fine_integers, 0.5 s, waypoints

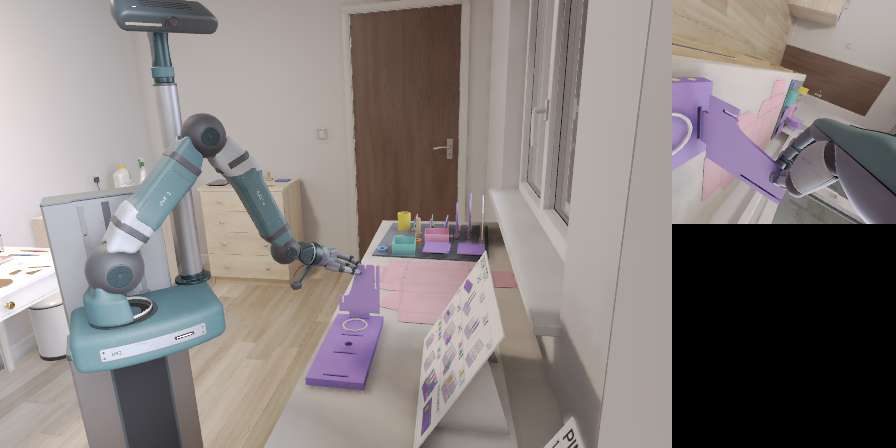R 23 611 171, 51 75 -42, -84 54 -5, 0, tips 16 39 124, 20 53 125, 3 53 124. Base. Camera 1098 -5 669, -85 44 -28, 47 88 -5
2281,61062,17115,-10107,17883,5878,0,1602,3943,12352,1999,5349,12490,338,5256,12418,0,0,0

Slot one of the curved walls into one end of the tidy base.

2286,61033,16207,-10105,17885,5876,0,1802,5543,11752,2007,4277,12055,384,4854,12217,0,0,-3
